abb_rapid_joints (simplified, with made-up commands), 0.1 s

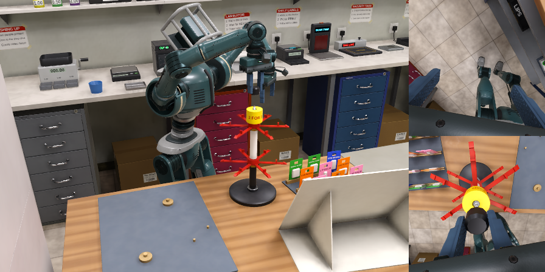R joints 137 29 -114 63 -55 110 -122, 490 -236 455, -1 0 -100, -46 -89 0, 33. L joints -20 126 31 129 -59 74 -129, 328 257 244, 0 0 -100, 0 -100 0, 110. Torso joints 489. Base. Camera 1074 -1482 907, -49 76 -42, 85 53 -3
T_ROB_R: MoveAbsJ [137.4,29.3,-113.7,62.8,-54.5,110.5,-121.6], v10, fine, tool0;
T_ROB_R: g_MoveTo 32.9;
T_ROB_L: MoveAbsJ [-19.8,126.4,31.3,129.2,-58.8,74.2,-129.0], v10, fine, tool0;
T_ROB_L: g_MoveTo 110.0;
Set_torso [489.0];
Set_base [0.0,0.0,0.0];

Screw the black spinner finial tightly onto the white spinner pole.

T_ROB_R: MoveAbsJ [137.1,30.1,-113.7,64.4,-54.7,109.6,-120.9], v80, fine, tool0;
T_ROB_R: g_MoveTo 0.0;
Set_base [0.1,0.1,0.0];
